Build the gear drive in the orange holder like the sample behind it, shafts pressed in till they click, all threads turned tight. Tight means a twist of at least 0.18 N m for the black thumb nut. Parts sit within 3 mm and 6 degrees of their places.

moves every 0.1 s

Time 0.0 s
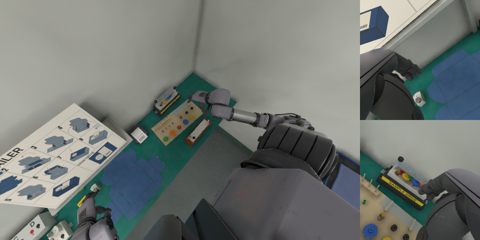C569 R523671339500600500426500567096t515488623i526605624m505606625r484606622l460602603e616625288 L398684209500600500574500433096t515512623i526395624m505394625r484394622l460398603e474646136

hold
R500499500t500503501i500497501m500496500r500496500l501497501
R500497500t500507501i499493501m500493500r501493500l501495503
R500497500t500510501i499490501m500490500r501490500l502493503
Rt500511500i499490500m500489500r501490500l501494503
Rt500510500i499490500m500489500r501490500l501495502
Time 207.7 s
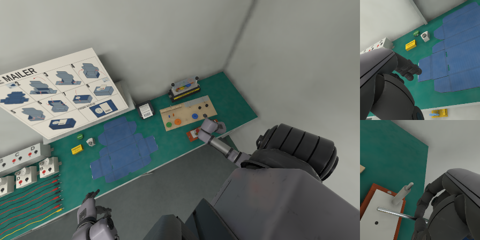C569 R567713315500600500597500523000t515537608i521551610m505545563r488543556l472541550e590647246 L402682208500600500574500433096t515512623i526395624m505394625r484394622l460398603e478644135

R500528500
R500514500
hold
R500500500
R500500500
hold
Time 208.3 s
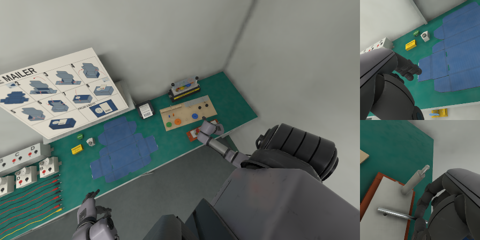C569 R567723315500600500597500522000t515537608i521551610m505545563r488543556l472541550e587648247 L402682208500600500574500433096t515512623i526395624m505394625r484394622l460398603e478644135

R500501500
R500502500
R500502500
hold
R500501500
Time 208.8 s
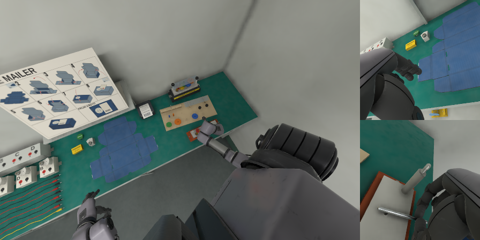C569 R567724315500600500597500522000t515537608i521551610m505545563r488543556l472541550e587648247 L402682208500600500574500433096t515512623i526395624m505394625r484394622l460398603e478644135

R500501500
R500501500
hold
hold
Rt501502500i500497498
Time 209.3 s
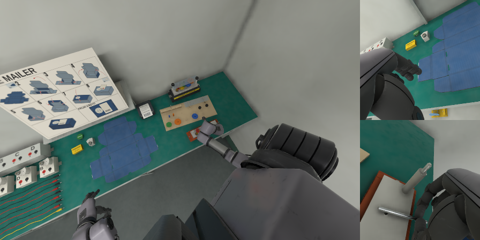C569 R567724315500600500597500522000t515538608i521551610m505545563r488543556l472541550e587648247 L402682208500600500574500433096t515512623i526395624m505394625r484394622l460398603e478644135

Rt501500500i500499500
Rt500499500i500501500
hold
Rt500498500i500502500
Ri500502500
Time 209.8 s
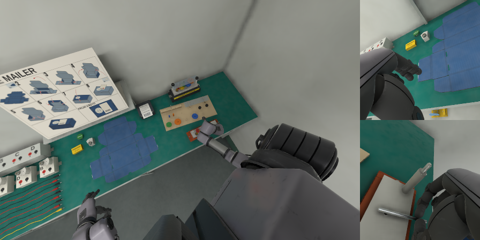C569 R567724315500600500597500522000t515536608i521552610m505545563r488543556l472541550e587648247 L402682208500600500574500433096t515512623i526395624m505394625r484394622l460398603e478644135

Rt500495500i501506500m500499502r500499501l500499501
Rt500494500i501508500m500499505r500499505l501498505
Rt500496500m500498507r500497507l501497505
Rt500499500m500499507r500498507l501498506
Rt500501500m500500506r500499505l500499504
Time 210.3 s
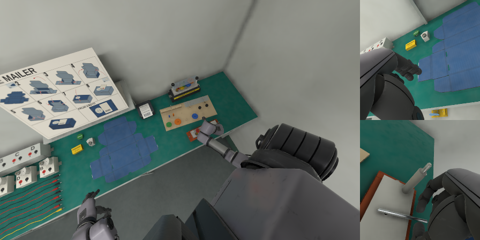C569 R567724315500600500597500522006t515531608i522560610m505543571r489540563l473537557e587648247 L402682208500600500574500433096t515512623i526395624m505394625r484394622l460398603e478644135

Ri500501500r500500503l500500503
Rl500500502
Rm500500501
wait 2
R500494500
R500486500
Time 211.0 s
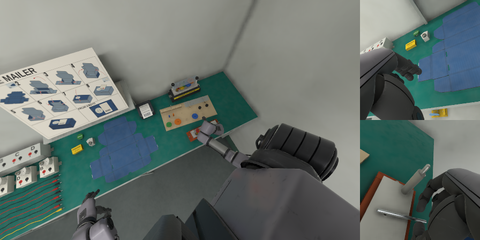C569 R567724315500600500597500522006t515532608i522561610m505543574r489540566l473537559e587648247 L402682208500600500574500433096t515512623i526395624m505394625r484394622l460398603e478644135

R500475499
R500469499
R500471498
R500480497
R499490497
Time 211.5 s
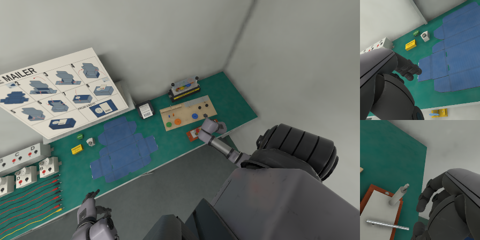C569 R567711314500600500597500523006t515532608i522561610m505543574r489540566l473537559e591647245 L402682208500600500574500433096t515512623i526395624m505394625r484394622l460398603e478644135

hold
hold
hold
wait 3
R500491500
R500482499500499500500
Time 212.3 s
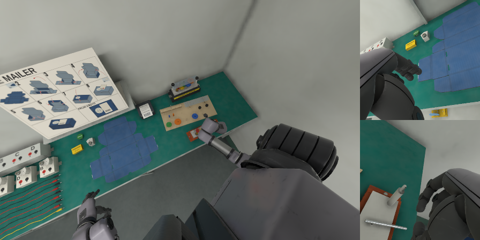C569 R567708314500600500597500522006t515532608i522561610m505543574r489540566l473537559e592646244 L402682208500600500574500433096t515512623i526395624m505394625r484394622l460398603e478644135

R500476498500491500500
R499477496500481500500
R498484494500471500500
R498490495500464500500
R498493495500461500500
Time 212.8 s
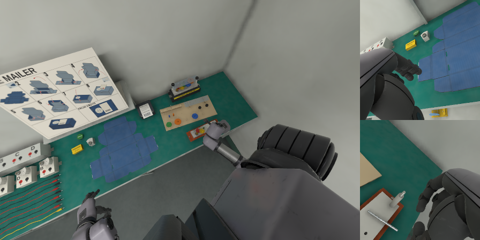C569 R566699312500600500579500562006t515532608i522561610m505543574r489540566l473537559e598642235 L402681208500600500574500433096t515512623i526395624m505394625r484394622l460398603e478644135

R498493495500459500500
R498493494500459501500
R498493494500459501500
R498493495500459501500
R497494494500459501500
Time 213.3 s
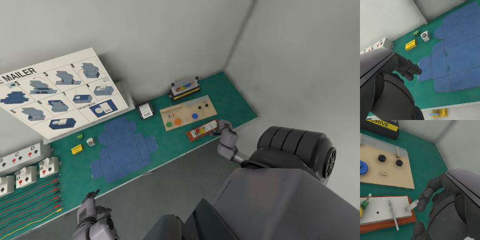C569 R565696309501600499518500598006t515532608i522561610m505543574r489540566l473537559e615628228 L402682208500600500574500433096t515512623i526395624m505394625r484394622l460398603e478644135

R497494494500460501500
R498494494500463501500
R498495496500470501500
R499497497500478501500
R498503496500483499500
